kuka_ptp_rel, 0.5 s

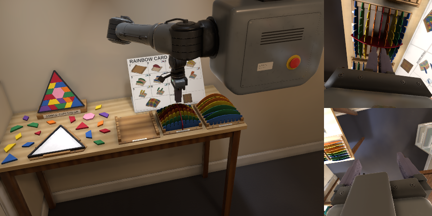R joints -26 136 17 101 -65 36 127, 465 -437 411, 0 0 -100, 0 -100 0, 94. L joints 86 37 -112 111 -68 -11 72, 401 172 127, 0 0 -100, 100 -2 0, 10. Torso joints 656. Base. Camera -777 506 840, 83 -18 -53, -23 -97 -4

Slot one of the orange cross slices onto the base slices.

R: PTP_REL {A1 0.00, A2 -0.02, A3 0.01, A4 0.05, A5 0.01, A6 -0.02, A7 0.04}
L: PTP_REL {A1 -0.89, A2 -16.84, A3 2.44, A4 -12.58, A5 -1.50, A6 3.94, A7 5.28}
